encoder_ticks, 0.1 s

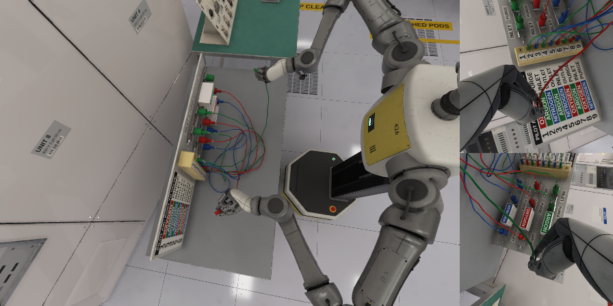R joints 64 83 -99 138 -15 -63 41, 577 -309 1047, 69 -52 -50, 60 80 0, 0, tips 17 39 133, 17 62 134, 7 48 68, -11 46 60. L joints 48 80 -70 129 0 -58 26, 643 353 1070, 64 58 -50, -67 74 1, 1, tips 17 -38 134, 18 -61 136, 7 -49 68, -11 -47 60. Torso joints 766. Base. Camera 546 369 1877, 12 -29 -95, -98 -16 -7
2774,2995,925,3620,1881,1331,2520,0,17,39,133,17,62,134,7,48,68,-11,46,60,2598,2962,1251,3516,2051,1383,2344,1,17,-38,134,18,-61,136,7,-49,68,-11,-47,60,766,0,0,2048

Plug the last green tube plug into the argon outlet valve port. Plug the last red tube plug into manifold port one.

2805,3014,931,3557,1866,1503,2509,0,19,57,126,21,43,127,7,48,68,-11,46,60,2632,2948,1249,3512,2074,1474,2294,0,19,-62,125,22,-36,125,7,-48,68,-11,-47,60,767,0,0,2048
